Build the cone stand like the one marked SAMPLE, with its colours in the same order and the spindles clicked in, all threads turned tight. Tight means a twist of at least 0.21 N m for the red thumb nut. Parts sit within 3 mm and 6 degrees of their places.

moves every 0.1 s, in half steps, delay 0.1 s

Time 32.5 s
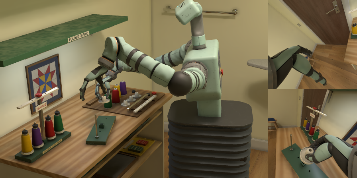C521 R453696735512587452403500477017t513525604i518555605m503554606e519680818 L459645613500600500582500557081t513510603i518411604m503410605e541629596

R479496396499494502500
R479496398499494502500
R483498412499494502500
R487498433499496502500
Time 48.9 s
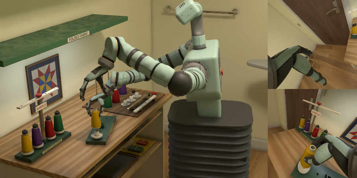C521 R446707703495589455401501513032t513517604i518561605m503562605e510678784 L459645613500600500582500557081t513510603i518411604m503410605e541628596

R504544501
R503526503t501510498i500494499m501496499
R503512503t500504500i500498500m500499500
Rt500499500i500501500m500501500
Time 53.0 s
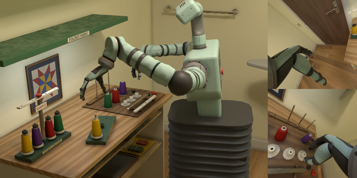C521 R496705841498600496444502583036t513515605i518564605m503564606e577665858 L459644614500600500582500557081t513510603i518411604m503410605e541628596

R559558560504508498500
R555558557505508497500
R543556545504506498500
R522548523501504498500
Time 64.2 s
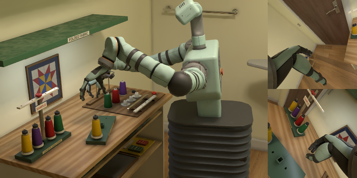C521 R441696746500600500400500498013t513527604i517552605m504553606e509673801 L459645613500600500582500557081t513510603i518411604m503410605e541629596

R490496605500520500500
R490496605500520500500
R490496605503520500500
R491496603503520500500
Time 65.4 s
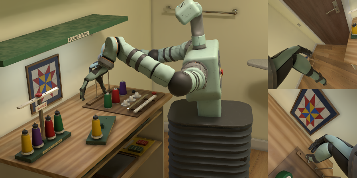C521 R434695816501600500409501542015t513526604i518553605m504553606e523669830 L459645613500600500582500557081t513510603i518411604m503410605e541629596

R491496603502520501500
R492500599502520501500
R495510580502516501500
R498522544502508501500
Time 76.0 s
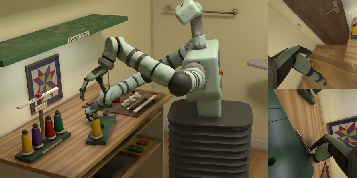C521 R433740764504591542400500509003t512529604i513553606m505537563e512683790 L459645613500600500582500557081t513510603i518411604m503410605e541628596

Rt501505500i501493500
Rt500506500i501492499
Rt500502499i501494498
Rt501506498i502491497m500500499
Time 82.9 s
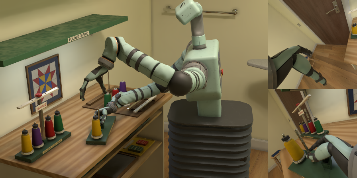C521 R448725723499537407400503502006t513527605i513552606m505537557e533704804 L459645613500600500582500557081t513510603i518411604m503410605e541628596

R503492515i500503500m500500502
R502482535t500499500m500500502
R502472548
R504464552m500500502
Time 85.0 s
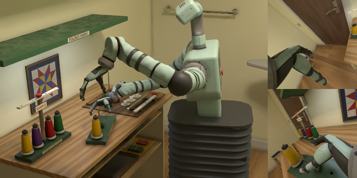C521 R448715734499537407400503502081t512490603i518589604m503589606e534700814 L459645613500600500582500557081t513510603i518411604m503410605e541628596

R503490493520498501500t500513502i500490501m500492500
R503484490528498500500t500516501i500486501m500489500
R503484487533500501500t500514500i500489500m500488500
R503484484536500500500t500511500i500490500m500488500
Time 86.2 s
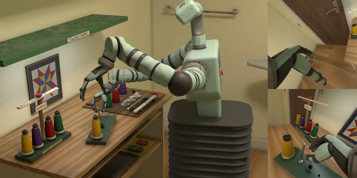C521 R448710727500589455400501502018t512525605i517554606m504555606e518686806 L459645613500600500582500557081t513510603i518411604m503410605e541628596

R504458475536500500500t501505499i500496499m500498499e457444455
R503452474536498500500t501513495i499491497m500495498
R501450480536498500500t499489504i500508503m500503502
R503452484536500500500
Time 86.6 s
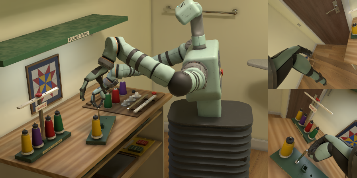C521 R448701723500598480400500501000t513537601i517545603m504550603e509675797 L459645613500600500582500557081t513510603i518411604m503410605e541629596

R504462485531500499500i501507502
R505488491520500501500m500501500
R503512497510500500500
R502512501
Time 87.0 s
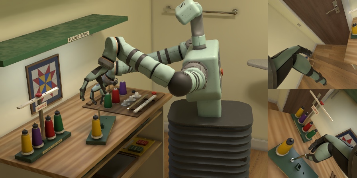C521 R448697720500600499400500502015t513526605i518553606m504553605e505666788 L459645613500600500582500557081t513510603i518411604m503410605e541628596

hold
hold
hold
hold
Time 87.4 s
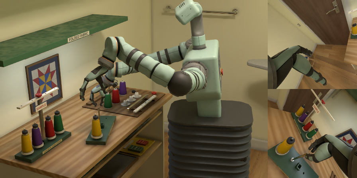C521 R448698721500600500400500502015t513526605i518553606m504553605e505666787 L459645614500600500582500557081t513510603i518411604m503410605e541628596

hold
hold
hold
R503522503
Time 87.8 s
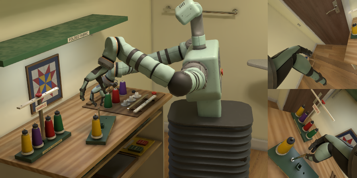C521 R448698720500600500400500502015t513526605i518553606m504553605e505666787 L459645613500600500582500557081t513510603i518411604m503410605e541628596

R503546503499500502500
R503562503
R503570503
R503566503499500502500
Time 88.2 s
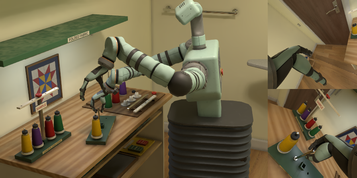C521 R448710721500600500400500502015t513526605i518553606m504553605e507671787 L459645613500600500582500557081t513510603i518411604m503410605e541628596

R504554501t500504500i500496500m500497500
R503536503499500502500t500507500i500494500m500495500
R503520503i500494500m500495500
R503508503t500506500i500493500m500495500
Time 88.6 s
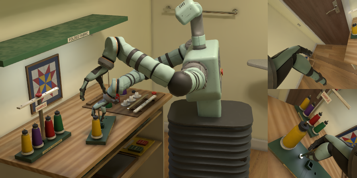C521 R448721721499600499400499502007t513530605i518549606m504550605e509677787 L459645613500600500582500557081t513510603i518411604m503410605e541628596

Rt500506500i500494500m500495500
Rt500501499i500495499m500495500
Rt500504499m500499500
Rt501508497i499494498m500499499
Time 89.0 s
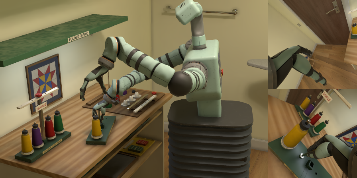C521 R449721721499600499400499501000t513532605i518544606m503545606e509678787 L459645613500600500582500557081t513510603i518411604m503410605e541628596

Rt501513495i499496498m500499498
R502500501m500498498
R500506500501500498500t501508498i500499500
R499514502t501509497
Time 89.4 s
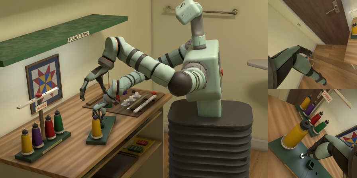C521 R448722720499600499400499501000t512533605i517539604m503546605e509678787 L459645613500600500582500557081t513510603i518411604m503410605e541628596

R499522502501500498500t501510497
R500528503t501511496i500501500
R502528501i499497498
hold
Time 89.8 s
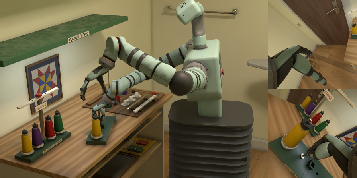C521 R448723720501600499400501501000t513533605i518539605m503545604e509678785 L459644614500600500582500557081t513510603i518411604m503410605e541628596

hold
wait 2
R503512503t501506499i500499500m500499500
R503498503t501500500i500500501m500500501e497494500
R503494503t500499500i500501500m500501500
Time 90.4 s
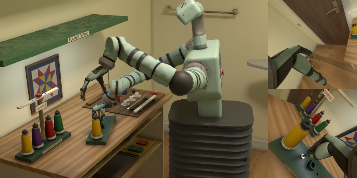C521 R448723720501600499400501501000t512532605i517539604m503545604e509678785 L459645613500600500582500557081t513510603i518411604m503410605e541628596

R503492503t500498500i500502501m500502500
Rt500498499i500503501m500503499
Ri500503501m500503500
Rt500494499i500513500m500507500
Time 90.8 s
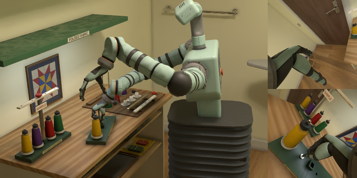C521 R448722720501600500400501501002t513529605i517541605m503547604e509677786 L459645613500600500582500557081t513510603i518411604m503410605e541628596

R503496503t500496500i500515500m500505501
Ri500515498
R502486501t500505500i501500500m500496501
R502456501i501498501
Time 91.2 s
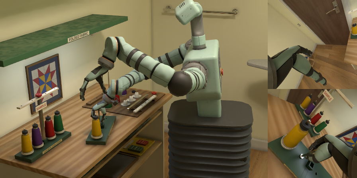C521 R448722721500600500400500501016t513525605i517555605m503553605e509677786 L459645614500600500582500557081t513510603i518411604m503410605e541628596

R504426501i500492501
R505406504t500511497i499496498m500496498
R506402515499502502500t501514495i499494497m501495497
R518424545495512503500t500505498i500501499m500501499e495474545
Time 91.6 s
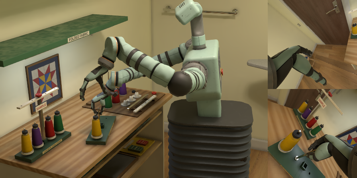C521 R448708721500600500400500501005t513531604i518549605m503548605e507672787 L459645613500600500582500557081t513510603i518411604m503410605e541628596

R527452578491520505500t499491501i500508501m500510501
R534478599488524506500t499480503i500512502m500515502
R536492606488526506500i500510501
R534500607488526506500
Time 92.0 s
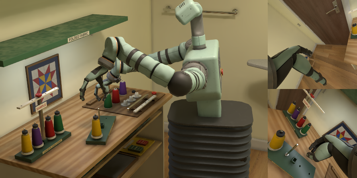C521 R453696735496600493401497514015t513528604i517555605m503555605e508670802 L459645613500600500582500557081t513510603i518411604m503410605e541628596

R530500609488526506500t500496500
R526500611489526507500
R524502611491526505500
R525502610488526506500
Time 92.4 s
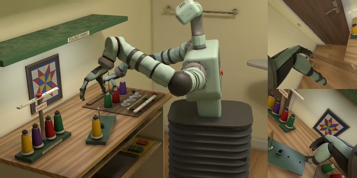C521 R459696758488598486406493533030t513519605i517561605m504561606e519674822 L459645613500600500582500557081t513510603i518411604m503410605e541629596

R526500611488526506500
R529500611488528506500
R533504606488528506500
R535514603489526507500
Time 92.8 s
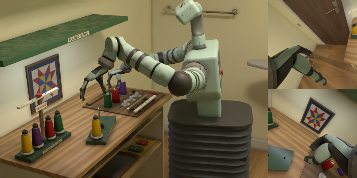C521 R464696782480596479415493552030t513518605i517561605m504561606e534675839 L459645614500600500582500557081t513510603i518411604m503410605e541629596

R539524598489524507500
R544538592487526507500
R546550586487528507500e593498534
R547560579489528507500e588498527
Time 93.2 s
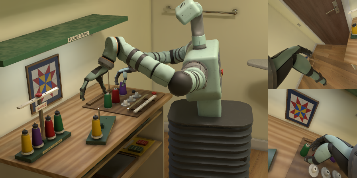C521 R472702803471592475427495568030t513518605i517561605m504561606e555675850 L459645614500600500582500557081t513510603i518411604m503410605e541629596

R546564573489526507500e583504515
R544564566489524507500e575508509
R536560554491522505500e557510502
R516552528495514503500
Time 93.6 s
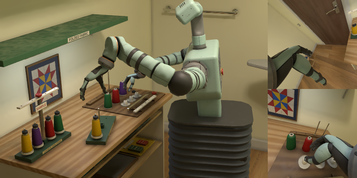C521 R481716819461588473442498581030t513518605i517561605m504561606e574675855 L459644614500600500582500557081t513510603i518411604m503410605e541628596

R498538506
R496518499
hold
hold
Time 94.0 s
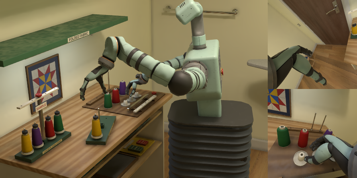C521 R482725823458587474447500585030t513518605i517561605m504561606e577679853 L459645614500600500582500557081t513510603i518411604m503410605e541628596

R503498500
hold
hold
hold
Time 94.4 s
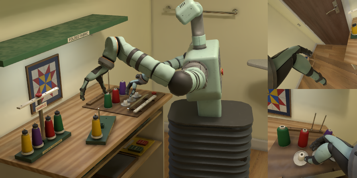C521 R482725823458587474447500585030t513518605i517561605m504561606e577679853 L459645614500600500582500557081t513510603i518411604m503410605e541628596

hold
hold
R500496500
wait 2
R489524491
R475548483t500504500i500498500m500497500
R475546483t500506500i500496500m500494500
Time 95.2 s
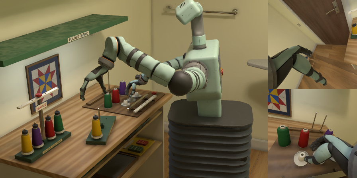C521 R481727822458587474447500585030t513518605i517561605m504561606e576681852 L459644614500600500582500557081t513510603i518411604m503410605e541628596

R483534489t500506500i500496500
R494516495t500505500i500496500m500494500
R501502498t500504500i500496500m500494500
Rt500499499i500496500m500500499
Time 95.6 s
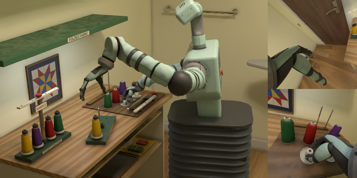C521 R477735819458587474447500585019t513524605i517557605m504555606e572688848 L459645614500600500582500557081t513510603i518411604m503410605e541628596

Rt500502499i500499500m500498499
Rt500507499i500499500m500497499
Rt501511498i500497499m500496499
R501492498t501513496i500494498m500495498
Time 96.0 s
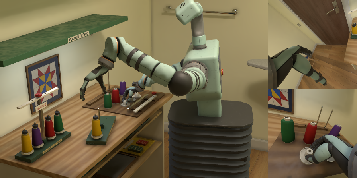C521 R477735819458587474447500585018t513524605i517555605m504554606e572688848 L459645614500600500582500557081t513510603i518411604m503410605e541628596

R499468494500498500500t501512496e491484508
R495444483500492500500t500508498i500496499e484474513
R488436457500482500500m500495498e472478509
R480438432500474500500e459486500
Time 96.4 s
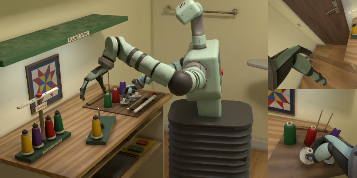C521 R476729817458587473445499583017t513525604i518555605m503554606e571685849 L459644614500600500582500557081t513510603i518411604m503410605e541628596

R476440422500468500500e451490494
R475442419500468500500e447490493
R477442420497468500500t500510497i500495498
R477440420497468500500t500511497i500494498
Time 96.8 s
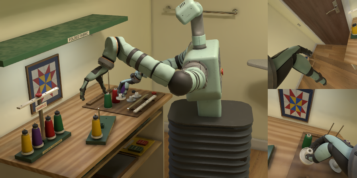C521 R471716801465587465428499569017t513525605i518555605m503554606e561683849 L459645614500600500582500557081t513510603i518411604m503410605e541628596

R477442420500468500500m501494498
R475444419500468500500
R475448416499468502500
R475454413499466502500m500494498
